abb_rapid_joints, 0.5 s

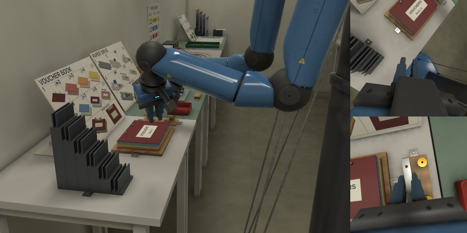R joints 40 -1 84 17 -57 145, 447 -456 51, 49 -10 -87, -19 -98 0, 17. L joints -17 5 102 31 -95 -47, 445 -18 194, 0 -53 -85, -94 -28 18, 16. Torso joints 801. Base. Camera 415 933 533, -3 -94 -34, -100 3 0
T_ROB_R: MoveAbsJ [40.4,-1.4,84.1,16.8,-57.2,144.5], vmax, fine, tool0;
T_ROB_R: g_MoveTo 17.2;
T_ROB_L: MoveAbsJ [-17.4,4.9,101.9,30.7,-95.3,-47.1], vmax, fine, tool0;
T_ROB_L: g_MoveTo 15.5;
Set_torso [800.9];
Set_base [0.0,0.0,0.0];

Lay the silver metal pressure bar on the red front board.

T_ROB_R: MoveAbsJ [38.2,0.7,85.7,23.0,-66.6,128.7], vmax, fine, tool0;
T_ROB_R: g_MoveTo 0.3;
